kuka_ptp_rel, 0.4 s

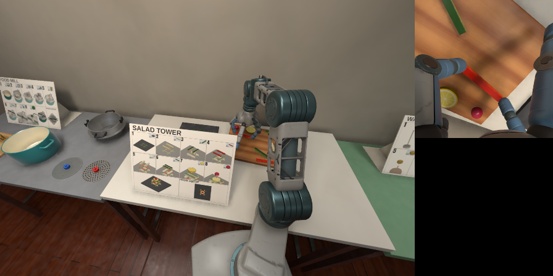R joints 33 -30 26 89 0 65 -59, 621 -113 76, 0 0 -100, 56 83 0, 79, tips 0 -49 157, 115 0 146, 0 49 157, -107 0 150. Torso joints 595. Base. Camera 21 154 670, 70 -8 -71, -12 -99 0

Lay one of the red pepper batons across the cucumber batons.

PTP_REL {A1 -7.21, A2 -1.82, A3 1.26, A4 -2.84, A5 -0.07, A6 1.51, A7 3.51}
GRIP(64.9)
